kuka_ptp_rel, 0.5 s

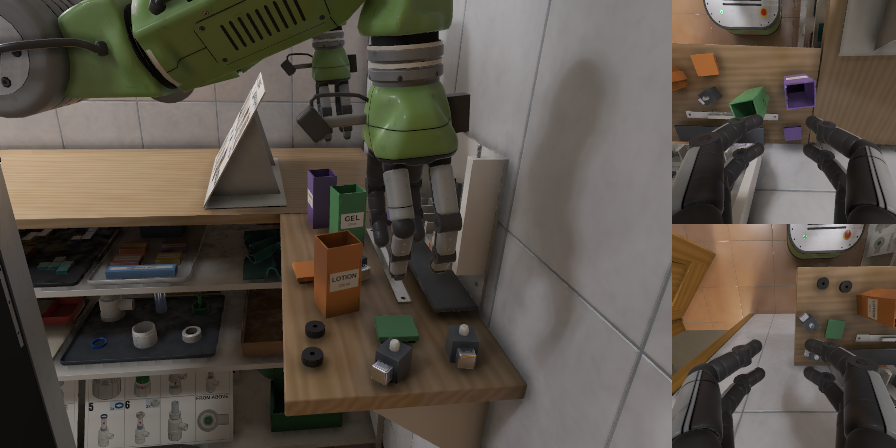R joints 10 -27 86 54 130 137 29, 487 -263 214, 10 0 -99, 0 100 0, 47, tips 18 -32 147, 18 31 147, -18 31 147, -18 -31 147. L joints 8 -11 56 80 76 -165 -23, 489 256 213, 10 0 -99, 1 100 0, 46, tips 18 31 147, 18 -31 147, -18 -31 147, -18 31 147. Torso joints 796. Base. Camera 361 -641 404, 14 91 -40, 99 -14 2

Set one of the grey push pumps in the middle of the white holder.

R: PTP_REL {A1 0.31, A2 -0.09, A3 0.01, A4 0.06, A5 0.17, A6 -0.05, A7 -0.22}
R: GRIP(46.9)
L: PTP_REL {A1 -0.28, A2 -0.28, A3 0.31, A4 0.03, A5 -0.05, A6 -0.09, A7 0.28}
L: GRIP(46.6)
SET_base({forward 26.6, left 48.2, turn_left -0.75})
